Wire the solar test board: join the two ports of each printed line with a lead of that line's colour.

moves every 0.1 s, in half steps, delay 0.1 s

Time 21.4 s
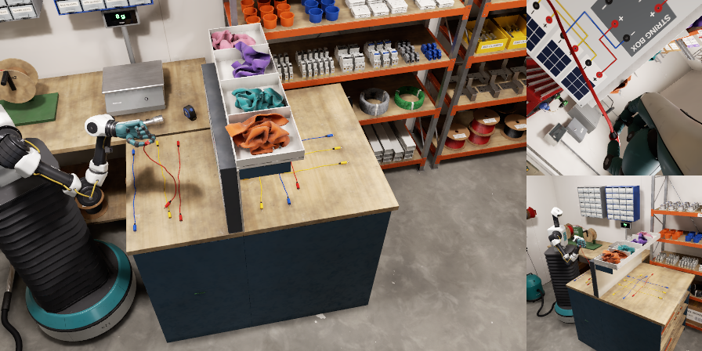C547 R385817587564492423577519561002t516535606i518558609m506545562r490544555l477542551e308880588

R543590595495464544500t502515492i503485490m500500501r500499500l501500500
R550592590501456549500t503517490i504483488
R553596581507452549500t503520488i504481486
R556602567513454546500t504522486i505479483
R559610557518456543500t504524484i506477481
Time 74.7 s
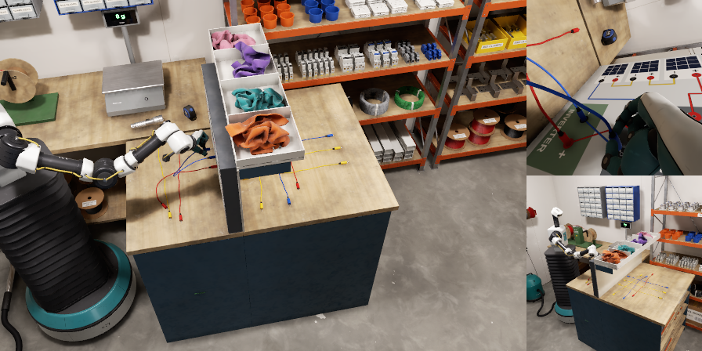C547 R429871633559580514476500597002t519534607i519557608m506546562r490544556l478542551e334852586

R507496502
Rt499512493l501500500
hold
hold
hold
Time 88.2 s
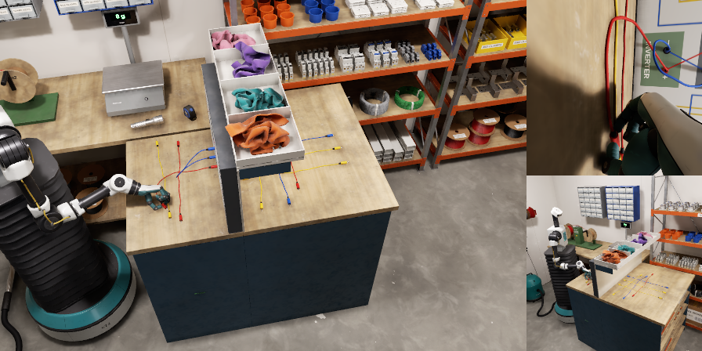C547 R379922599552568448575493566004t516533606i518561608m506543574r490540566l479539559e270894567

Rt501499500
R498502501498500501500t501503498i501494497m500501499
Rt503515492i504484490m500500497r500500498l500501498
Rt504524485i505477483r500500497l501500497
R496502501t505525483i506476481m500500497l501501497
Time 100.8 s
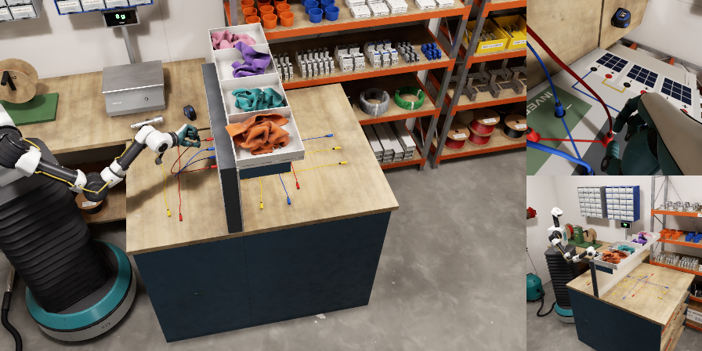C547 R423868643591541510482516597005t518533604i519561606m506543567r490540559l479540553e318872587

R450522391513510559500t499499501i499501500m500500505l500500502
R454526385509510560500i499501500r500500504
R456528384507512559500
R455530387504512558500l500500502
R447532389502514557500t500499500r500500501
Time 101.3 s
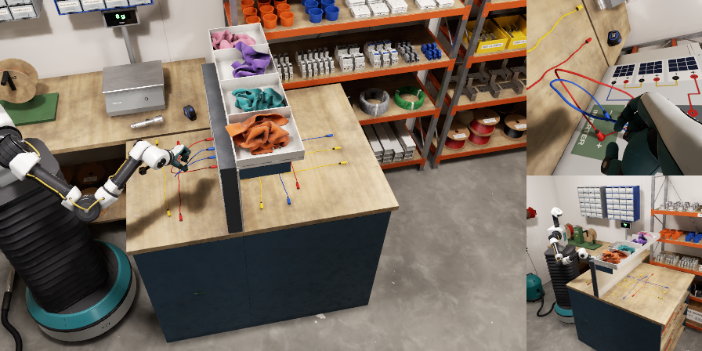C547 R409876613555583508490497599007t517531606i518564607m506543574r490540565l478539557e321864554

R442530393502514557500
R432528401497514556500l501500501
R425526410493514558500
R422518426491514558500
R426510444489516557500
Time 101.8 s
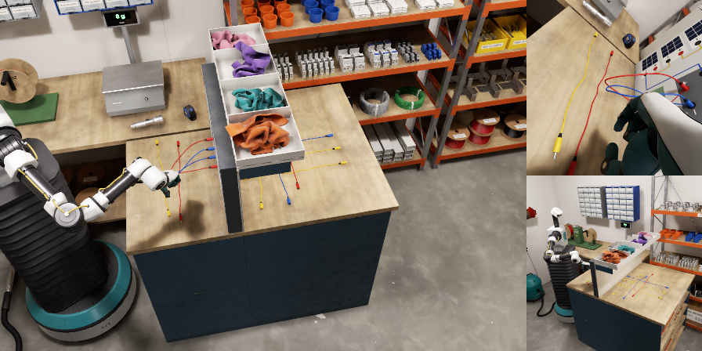C547 R393884589513599502503497600008t517530606i518564608m506543574r490540566l479539559e318843526

R448500468489512546500
R472496487490508531500
R489494500494504517500
hold
hold
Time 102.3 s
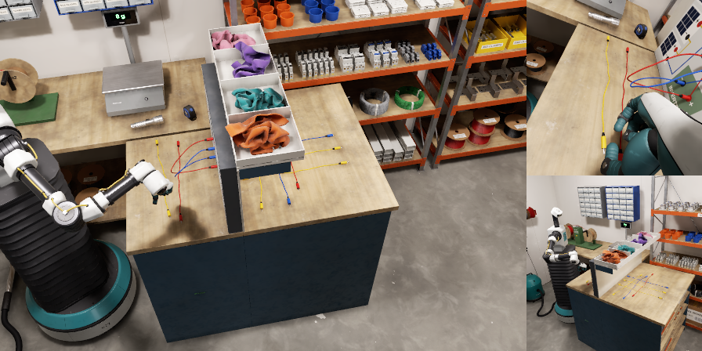C547 R380886580478597495512508599008t517530606i518564608m506543574r490540566l479539559e319840525

hold
hold
hold
R498498501
R501500502
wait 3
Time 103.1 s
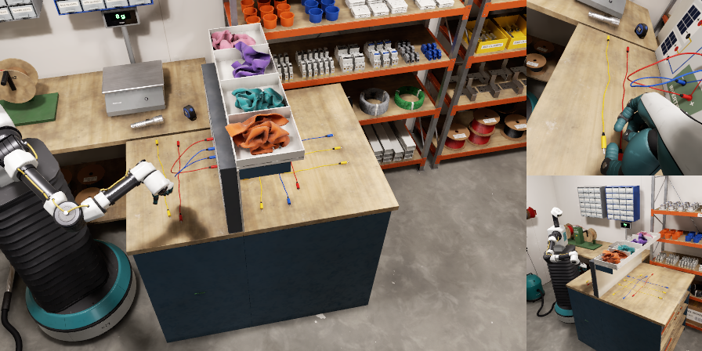C547 R380886580478597494512508599008t517530606i518564607m506543574r490540566l479539559e319841526

hold
B499499500
B498496501
B496493501
B495490501
B493487501
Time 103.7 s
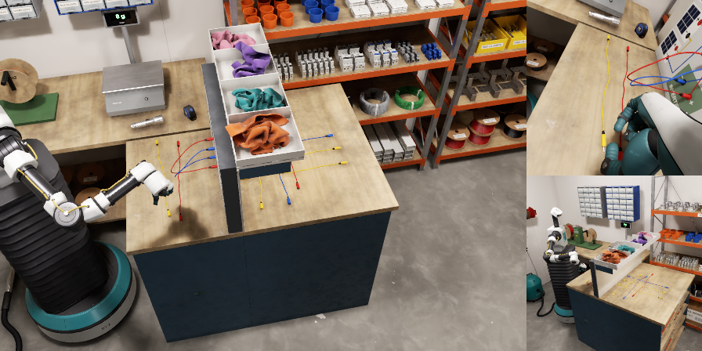C547 R381886579478597494511509599008t517530606i518564608m506543574r490540566l479539559e319841524

R496496499 B492484502
B490481502
B489478503
B487476503
B486474503
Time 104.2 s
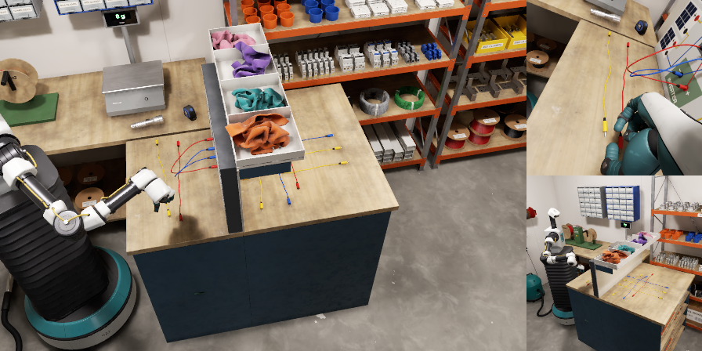C547 R383886569478597494511509599008t517530606i518564607m506543574r490540566l479539559e322841515

B485472503
B485470504
B484468504
B483466504
B481464504
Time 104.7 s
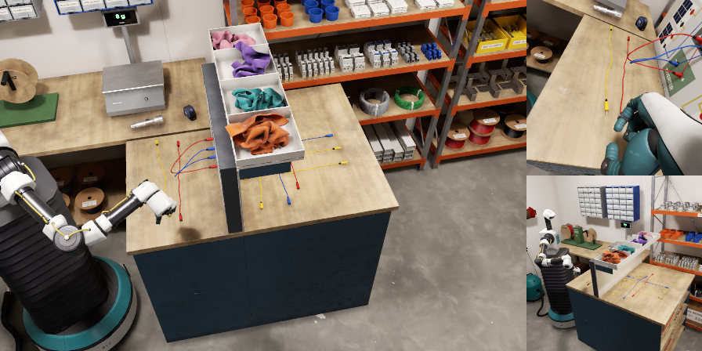C547 R387886554478597494509508599008t517530606i518564608m506543574r490540566l479539559e326841499

B480463504
B480462504
B480461505
B479460505
B479460505
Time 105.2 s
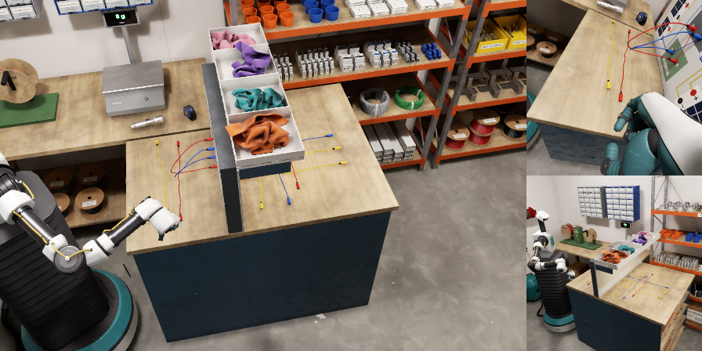C547 R392886534478597493508508599008t517530606i518564607m506543574r490540566l479539559e332841479

B479460505
B479459505
B479460505
B479460505
B480461505
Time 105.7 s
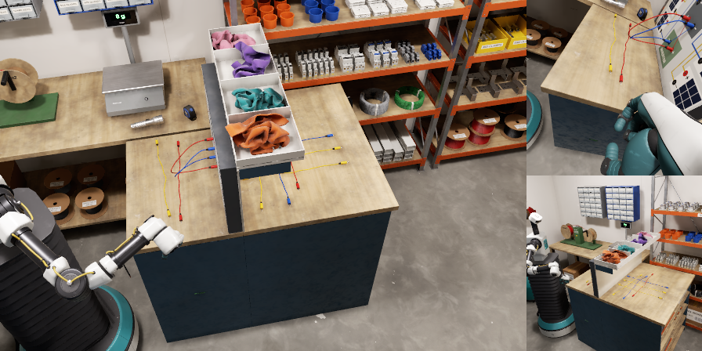C547 R398886514478597493506508599008t517530606i518564608m506543574r490540566l479539559e339841457

B481462504
B481463504
B481464504
B482466504
B483467504
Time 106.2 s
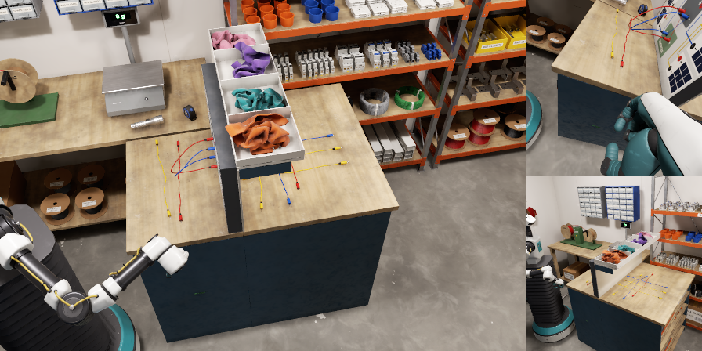C547 R403886496478597493504508600008t517530606i518564608m506543574r490540566l479539559e345841437

B484468504
B485471504
B486474503
B487476503
B488478502
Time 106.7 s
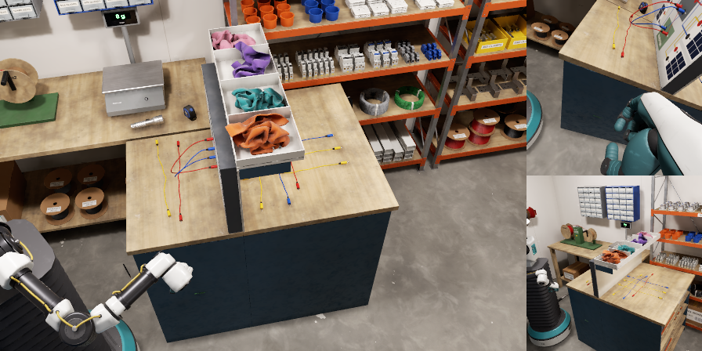C547 R408886479478597493503508600008t517530606i518564607m506543574r490540566l479539559e351841421

B490480502
B491483502
B493486502
B494489502
B496492501
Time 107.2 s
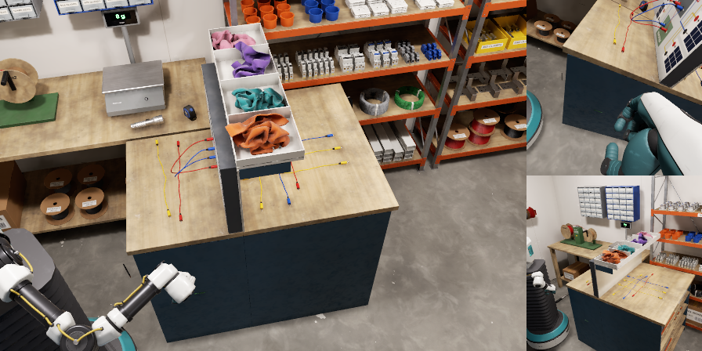C547 R411886470478597492502508600008t517530606i518564607m506543574r490540566l479539559e354841411

B497495500
hold
B500498501
B500497502
B500495504
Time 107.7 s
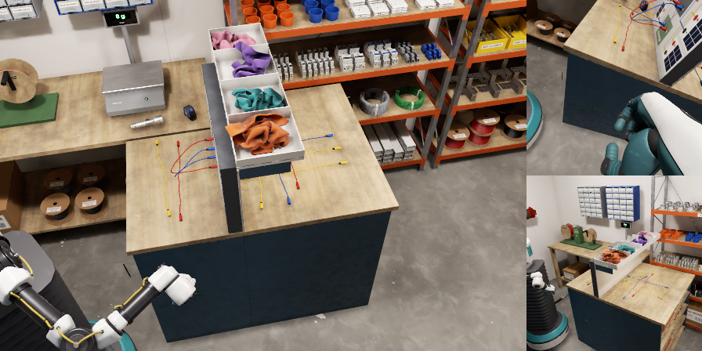C547 R411886469479597492502508600008t517530606i518564608m506543574r490540566l479539559e355841408

B501493505
B501490507
B501488508
B501486509
B501484511
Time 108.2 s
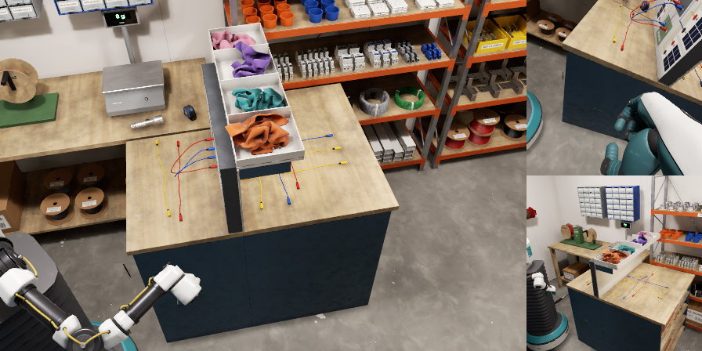C547 R416886469479597492500508600008t517530606i518564608m506543574r490540566l479539559e360841407

B501481513
B502479514
B502477515
B502476516
B502474518
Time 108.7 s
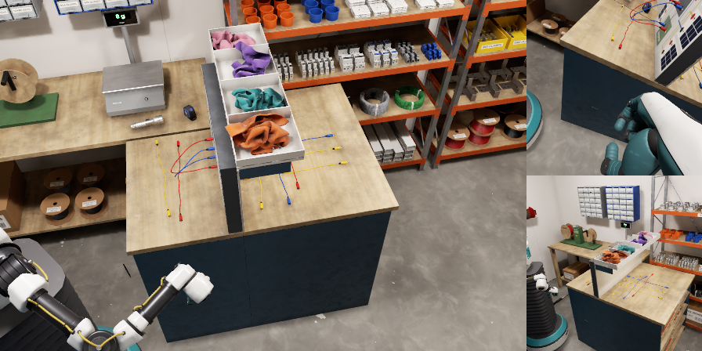C547 R424886470479597491495508600008t517530606i518564608m506543574r490540566l479539559e371841406

B502472519
B502469521
B503467522
B503466523
B503464525
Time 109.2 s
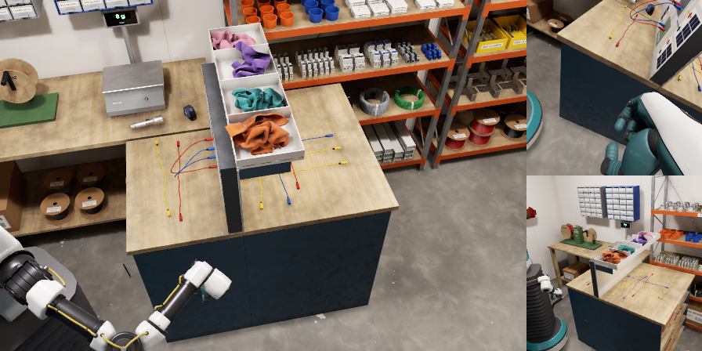C547 R437886472480597489487508599008t517530606i518564607m506543574r490540566l479539559e388841404

B503463526
B504460526
B504459527
B504457529
B504456530
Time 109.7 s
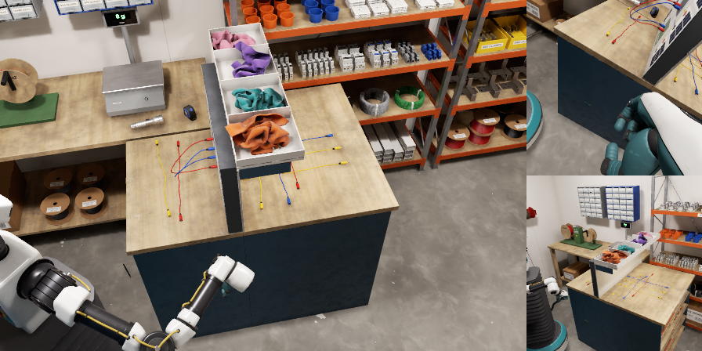C547 R453886476481597487478508597008t517530606i518564608m506543574r490540566l479539559e411841403

B504454531
B504454531
B505452533
B505451534
B505450534
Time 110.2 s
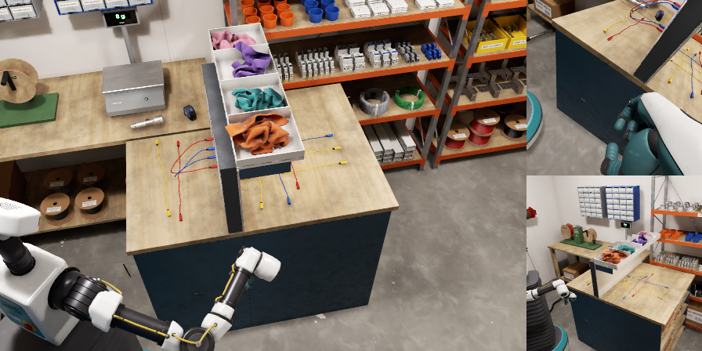C547 R472886482483597485467508594008t517530606i518564608m506543574r490540566l479539559e438841406

B505449534
B505449535
B505448535
B505446536
B506446536
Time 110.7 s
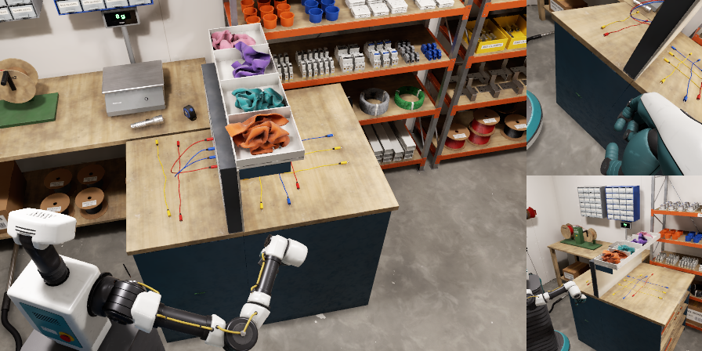C547 R492886492485597483455508589008t517530606i518564607m506543574r490540566l479539559e468841412

B506445538
B505445537
B505444538
B506444538
B506444538
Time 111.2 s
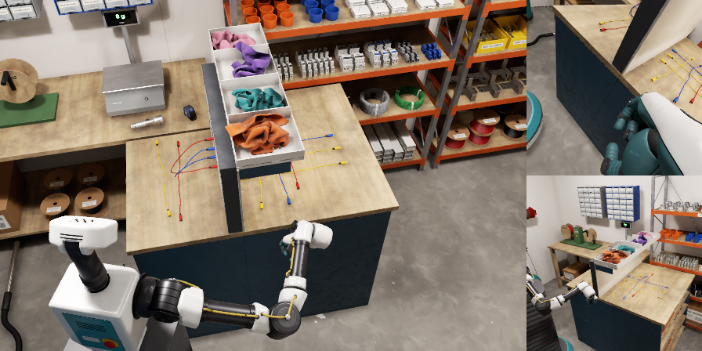C547 R511886505487597481443508582008t517530606i518564608m506543574r490540566l479539559e499841422

B506444538
B506443539
B506444538
B505443538
B505444538
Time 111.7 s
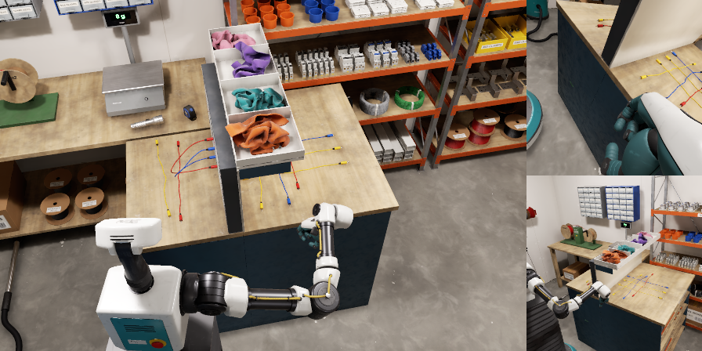C547 R529886522490597479432508573008t517530606i518564608m506543574r490540566l479539559e528841438

B505444538
B506445538
B506445537
B506447536
B505446536
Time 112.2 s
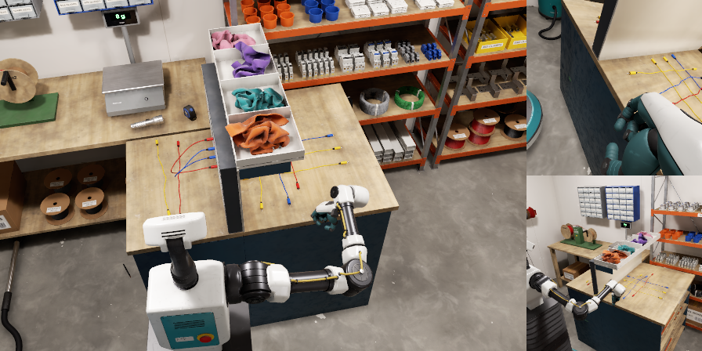C547 R545886540493597478423508563008t517530606i518564608m506543574r490540566l479539559e555841457

B505448536
B505449535
B505450534
B505451533
B505451533
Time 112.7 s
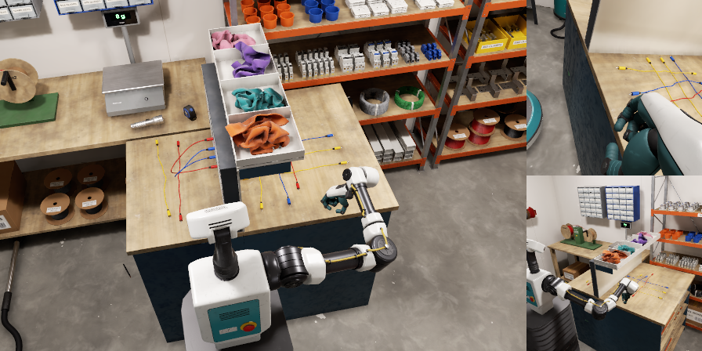C547 R556886559496597477415508553008t517530606i518564608m506543574r490540566l479539559e578841478

B504453532
B504455531
B504456530
B504456529
B504458528
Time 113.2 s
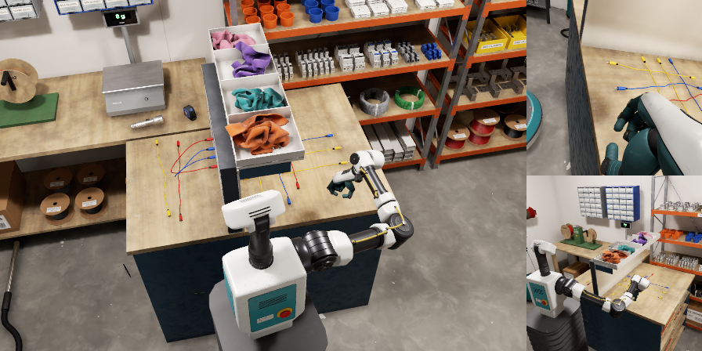C547 R565886577498597477410508543008t517530606i518564607m506543574r490540566l479539559e596841499

B504460527
B503462526
B503464525
B503465524
B503466522
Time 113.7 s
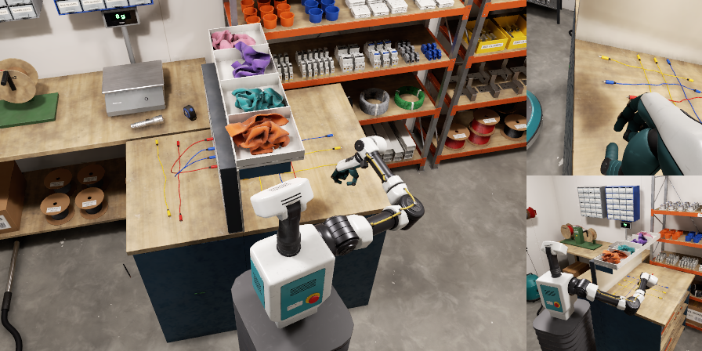C547 R570886593500597477406508534008t517530606i518564608m506543574r490540566l479539559e609841519

B503468521
B503470520
B502473519
B502475518
B502477516
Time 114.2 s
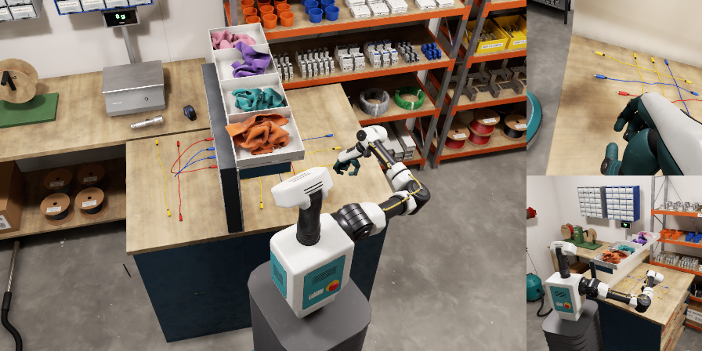C547 R574886605502597477404508527008t517530606i518564607m506543574r490540566l479539559e618841535

B502478514
B501480513
B501483512
B501485510
B501487509
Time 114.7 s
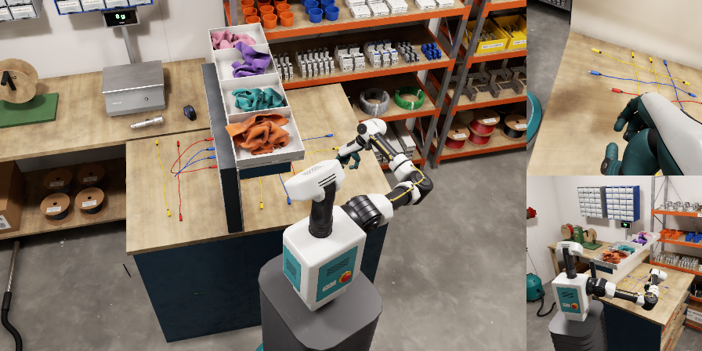C547 R575886614503597477403508522008t517530606i518564608m506543574r490540566l479539559e623841546

B501489507
B501492506
B500494504
B500496503
hold
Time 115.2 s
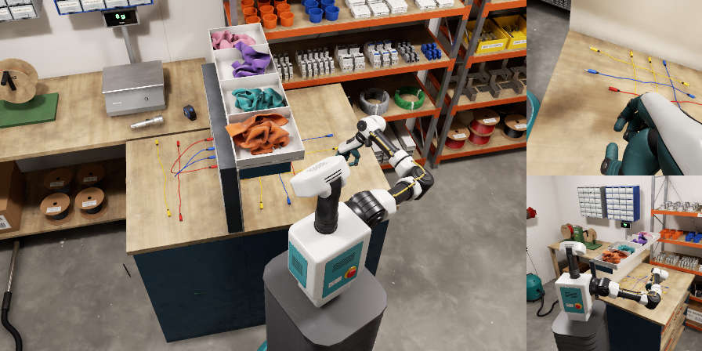C547 R576886618504597477402509520008t517530606i518564607m506543574r490540566l479539559e625841551

hold
hold
R487478498503500497500
R475456496505498492500
R463426492509498488500
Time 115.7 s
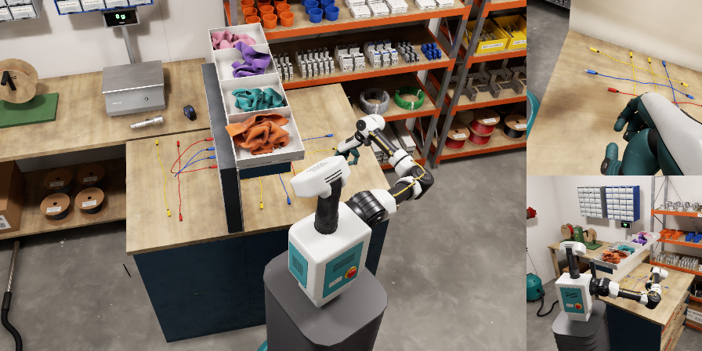C547 R575885618505597478402509520008t517530606i518564608m506543574r490540566l479539559e625841552

R455402487510500488500
R455388482513502489500
R460384476513504489500
R466386472513506489500
R469388469514508491500
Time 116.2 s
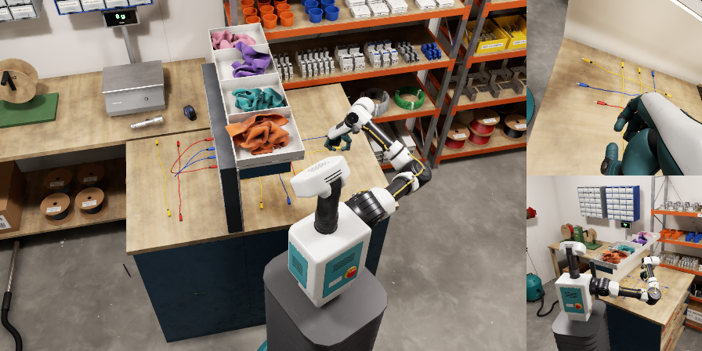C547 R564858614516598489404518523008t517530606i518564608m506543574r490540566l479539559e623837556

R474386465519512489500
R480392463521514488500
R487422469522516490500
R494456479519514493500
R498482488511508496500
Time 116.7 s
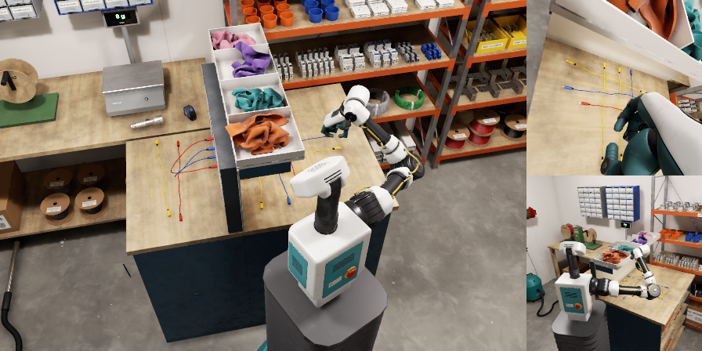C547 R560833607524597504410521537008t517530606i518564608m506543574r490540566l479539559e618834562

hold
hold
hold
hold
hold
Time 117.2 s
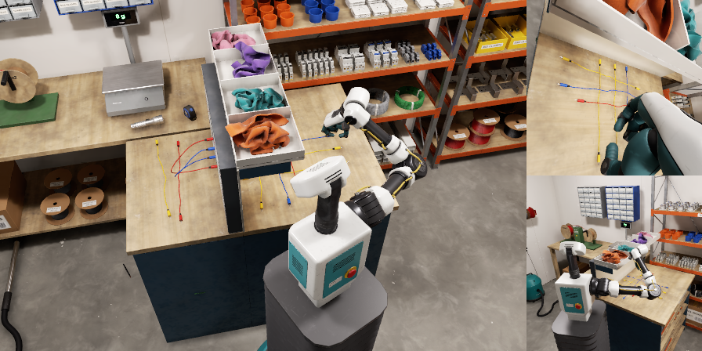C547 R560832606525597507411520540008t517530606i518564608m506543574r490540566l479539559e620832561

hold
R496494499
hold
hold
hold
hold
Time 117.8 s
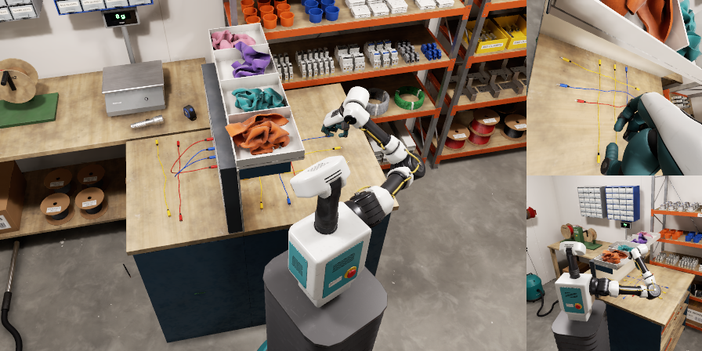C547 R560832606525597507411520540008t517530606i518564608m506543574r490540566l479539559e618833562

R493502509498492505500
R485514523496482512500
R464542536495476515500
R445572541493474515500
R432590535492476513500
